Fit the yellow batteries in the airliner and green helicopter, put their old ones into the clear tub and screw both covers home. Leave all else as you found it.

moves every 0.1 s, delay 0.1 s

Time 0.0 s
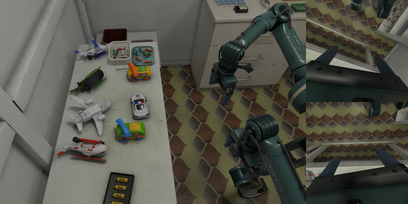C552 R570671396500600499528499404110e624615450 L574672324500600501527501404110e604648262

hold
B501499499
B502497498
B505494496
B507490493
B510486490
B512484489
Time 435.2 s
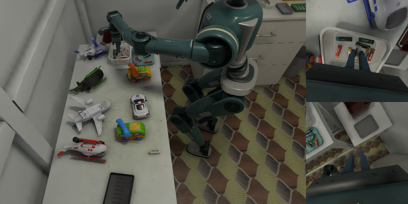C552 R539675580459591509520500598018e629636606 L449708511500600499492501600013e490647448

L500505500
hold
hold
hold
L501500500
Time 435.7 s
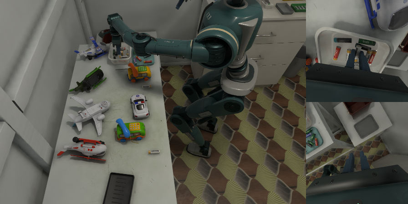C552 R539675580459591509520500598018e629636606 L449710511500600499493501600013e490648448

L501502500
L500503500
L500504500501500499500
L501504500
L500500500500500500500
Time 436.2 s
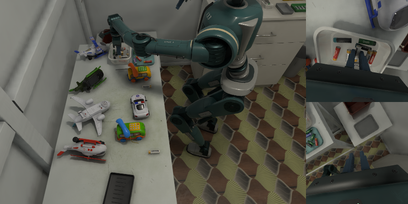C552 R539675580459591509520500598018e629636606 L450711511500600500493500600013e490648448

hold
hold
hold
hold
hold
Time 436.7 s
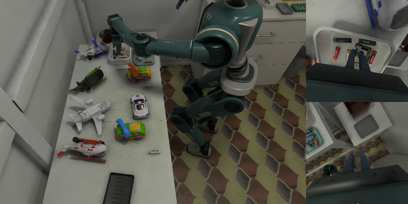C552 R539675580459591509520500598018e629636606 L450711511500600500493500600013e490648448

L500500500500500500514
L500500500500500500508
hold
hold
hold
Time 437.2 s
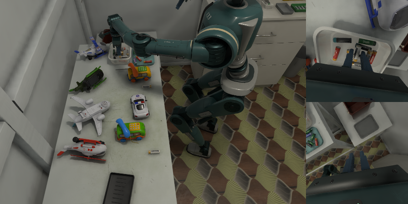C552 R539675580459591509520500598018e629636606 L450711511500600500493500600021e490648448

hold
L500497500
L500493500
L500484500
L500475499
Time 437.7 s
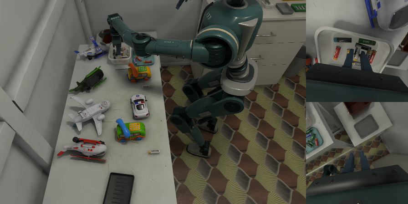C552 R539675580459591509520500598018e629636606 L450710511500600500493500600021e490647448

L501464496
L504458490
L508463477
L513473464
L516484452
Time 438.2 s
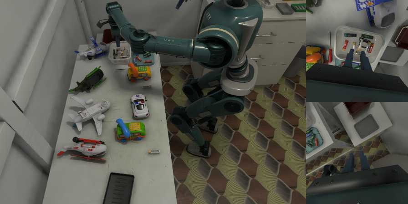C552 R539675580459591509520500598018e629636606 L452690504500600500493500600021e486637434

L519494446500500499500
L520500443
L520501442
L521501442
L521501442
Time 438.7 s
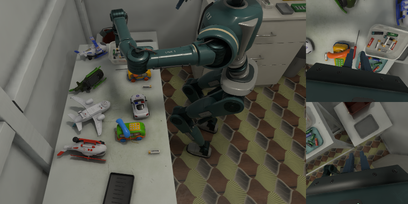C552 R539675580459591508520500598018e629636606 L462687477499600500493500600021e489638406

L520501442
L520501442
L521501442
L520501442
L520501442
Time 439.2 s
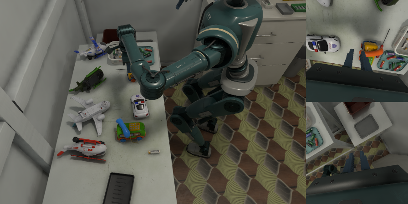C552 R539675580459591509520500598018e629636606 L475687442500600500493500600021e509638371

L520501442
L520501442
L520500443
L520500443
L520500442499500500503e558499480
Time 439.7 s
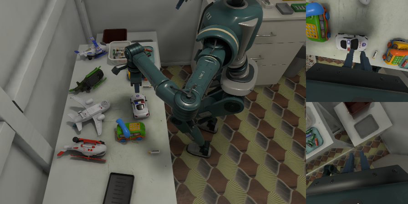C552 R539675580459591509520500598018e629636606 L486687410500600500493500600021e540636352

L520500443e557501486
L520500443e555502491
L520500442
L520501442500500500503
L519502443
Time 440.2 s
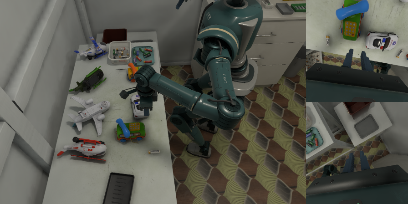C552 R539675580459591509520500598018e629636606 L497687381500600500493500600024e565637348

L519505446e533501504
L517515453e525503504
L513526461499501500500e517503503
L509533473e509503501
L506535484499500500500e503503500
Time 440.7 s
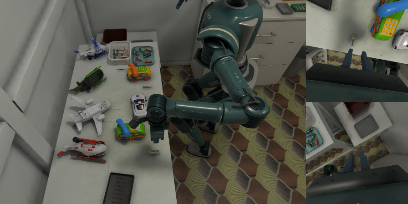C552 R539675580459591509520500598018e629636606 L507694354500600501493499600027e582637351

L502526493e500502499
Re500500500 L500515498e499502500
L500507500
hold
hold
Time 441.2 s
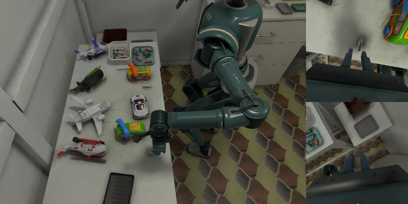C552 R539675580459591509520500598018e629637606 L508706349500600500493500600027e583639351

hold
L498502500500496500500
L496505500500492500500
L493508501500488500500
L492511501500484500500
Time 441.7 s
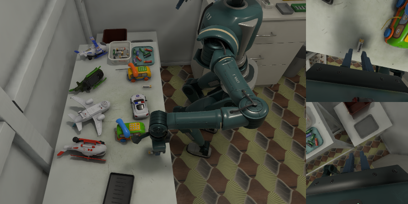C552 R539675580459591509520500598018e629637606 L507707349500600500487500599027e582639350

L493513500500486500500
L495513500500491500500e493505499
L498512500500495500500
L499509500
L500505500
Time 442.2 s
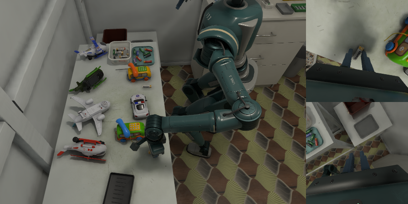C552 R539675580459591509520500598018e629637606 L504714349500600500466500594027e577640349

L501502500
L500501500
hold
L500500500
L500500500500500500494
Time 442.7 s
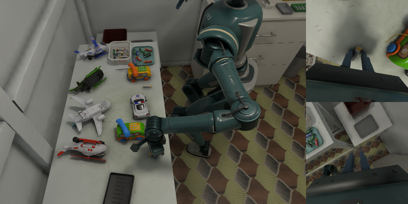C552 R539675580459591509520500598018e629637606 L504715349500600500467500594027e577640349

hold
L500500500500500500494
L500500500500500500494
L500500500500500500494
L500500500500500500495
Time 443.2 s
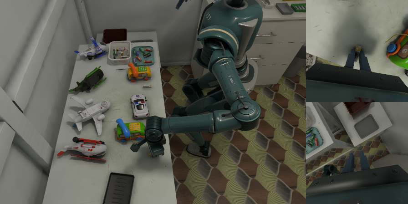C552 R539675580459591509520500598018e629637606 L504715349500600500467500594015e577640349

hold
L500500500500500500495
hold
hold
hold
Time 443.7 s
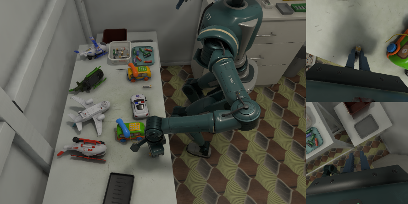C552 R539675580459591509520500598018e629637606 L504715349500600500467500594013e577640349

hold
L501493500
L501484500
L501471500e506498501
L500460501500501500500e506498501
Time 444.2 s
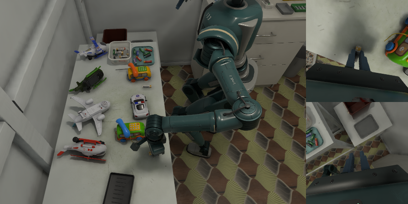C552 R539675580459591509520500598018e629637606 L504712349500600500467500594013e578639350

L497454508e502496500
Re500500500 L494455518500503500500e495495499
L489466532500508500500e486497497
L485479545500512499500e477500496
L482490554501517499500
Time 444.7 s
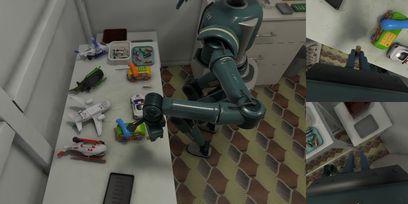C552 R539675580459591509520500598018e629636606 L501688360500600500475500597013e574638349

L481498559501521500500
L481500560500522500500
L482500559500522500500
L481500559501522500500
L481500560501522500500
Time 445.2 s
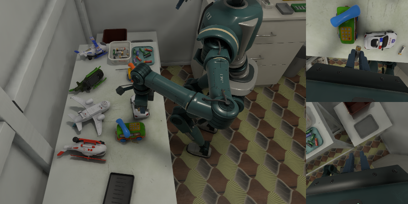C552 R539675580459591509520500598018e629636606 L491687389500600499511501599013e555637349

L481500560501523500500
L481500559500523500500
L481500559500522500500
L481500559501522501500e447500535
L481500559501522501500e451499538
